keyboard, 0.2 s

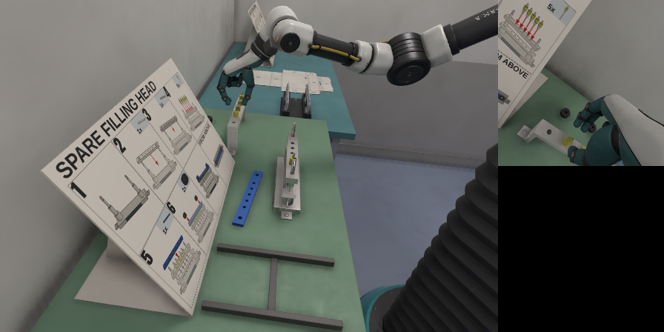R -16 340 775, 0 100 0, -99 0 13, 28, tips 15 25 125, 24 68 125, 7 69 126, -10 40 66, -22 39 59. Base. Camera 470, 3 59 81, 100 -6 0

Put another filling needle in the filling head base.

> f5 w1
